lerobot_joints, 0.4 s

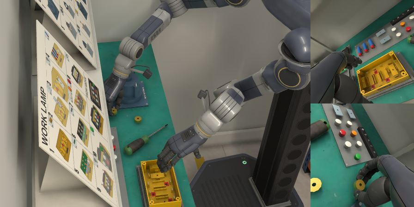R joints 45 58 -93 83 53 -47 8, 550 -124 812, 0 0 -100, 83 56 0, 18, tips 15 30 124, 24 63 125, 6 63 125, -10 43 56, -22 42 51. L joints -49 39 76 125 -18 -100 -44, 426 247 939, 0 0 -100, -100 0 0, 96, tips 15 12 123, 21 -106 124, 4 -106 125, -13 -107 122, -28 -104 102. Torso joints 581. Base. Camera 794 1168 2146, -21 -68 -70, -96 27 3
{"right_j1.pos": 45.3, "right_j2.pos": 57.8, "right_j3.pos": -92.7, "right_j4.pos": 82.8, "right_j5.pos": 53.3, "right_j6.pos": -47.2, "right_j7.pos": 8.0, "right_grip.pos": 18, "right_thumb_x.pos": 15.4, "right_thumb_y.pos": 30.1, "right_thumb_z.pos": 123.9, "right_index_x.pos": 24.0, "right_index_y.pos": 62.7, "right_index_z.pos": 125.0, "right_middle_x.pos": 6.3, "right_middle_y.pos": 62.5, "right_middle_z.pos": 124.9, "right_ring_x.pos": -9.9, "right_ring_y.pos": 43.3, "right_ring_z.pos": 55.9, "right_little_x.pos": -21.7, "right_little_y.pos": 41.6, "right_little_z.pos": 50.5, "left_j1.pos": -49.1, "left_j2.pos": 39.4, "left_j3.pos": 76.4, "left_j4.pos": 125.0, "left_j5.pos": -17.8, "left_j6.pos": -100.0, "left_j7.pos": -43.8, "left_grip.pos": 100, "left_thumb_x.pos": 15.1, "left_thumb_y.pos": 12.0, "left_thumb_z.pos": 123.1, "left_index_x.pos": 21.1, "left_index_y.pos": -105.7, "left_index_z.pos": 124.2, "left_middle_x.pos": 4.0, "left_middle_y.pos": -106.2, "left_middle_z.pos": 125.3, "left_ring_x.pos": -12.5, "left_ring_y.pos": -106.9, "left_ring_z.pos": 121.5, "left_little_x.pos": -28.1, "left_little_y.pos": -104.4, "left_little_z.pos": 102.2, "t1.pos": 580.8, "forward.pos": 0.0, "left.pos": 0.0, "turn_left.pos": 0.0}

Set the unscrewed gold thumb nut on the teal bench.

{"right_j1.pos": 45.5, "right_j2.pos": 56.5, "right_j3.pos": -93.2, "right_j4.pos": 81.6, "right_j5.pos": 52.5, "right_j6.pos": -46.1, "right_j7.pos": 7.7, "right_grip.pos": 2, "right_thumb_x.pos": 15.4, "right_thumb_y.pos": 36.7, "right_thumb_z.pos": 122.1, "right_index_x.pos": 23.3, "right_index_y.pos": 59.9, "right_index_z.pos": 124.2, "right_middle_x.pos": 6.3, "right_middle_y.pos": 58.4, "right_middle_z.pos": 123.5, "right_ring_x.pos": -10.2, "right_ring_y.pos": 42.8, "right_ring_z.pos": 55.5, "right_little_x.pos": -21.3, "right_little_y.pos": 41.6, "right_little_z.pos": 50.5, "left_j1.pos": -49.1, "left_j2.pos": 39.4, "left_j3.pos": 76.4, "left_j4.pos": 125.0, "left_j5.pos": -17.8, "left_j6.pos": -100.0, "left_j7.pos": -43.8, "left_grip.pos": 100, "left_thumb_x.pos": 15.1, "left_thumb_y.pos": 12.0, "left_thumb_z.pos": 123.1, "left_index_x.pos": 21.1, "left_index_y.pos": -105.7, "left_index_z.pos": 124.2, "left_middle_x.pos": 4.0, "left_middle_y.pos": -106.2, "left_middle_z.pos": 125.3, "left_ring_x.pos": -12.5, "left_ring_y.pos": -106.9, "left_ring_z.pos": 121.6, "left_little_x.pos": -28.1, "left_little_y.pos": -104.4, "left_little_z.pos": 102.2, "t1.pos": 580.8, "forward.pos": 0.1, "left.pos": 0.0, "turn_left.pos": 0.0}
